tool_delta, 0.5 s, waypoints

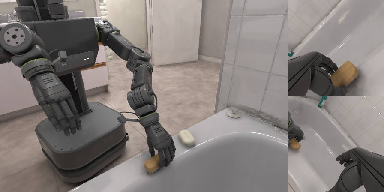R -200 228 361, 0 100 0, 73 0 -69, 81, tips 13 -10 103, 18 89 104, 3 90 105, -11 90 102, -24 88 86. L 19 424 413, 0 100 0, -56 0 83, 32, tips 13 -18 104, 18 -62 106, 3 -62 105, -11 -61 102, -23 -60 91. Camera 453, -2 44 90, 100 6 0

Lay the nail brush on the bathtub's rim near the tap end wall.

R500500500500500500500 L495501479500500500484t500485497i500510498m500506499r500503499l500502500
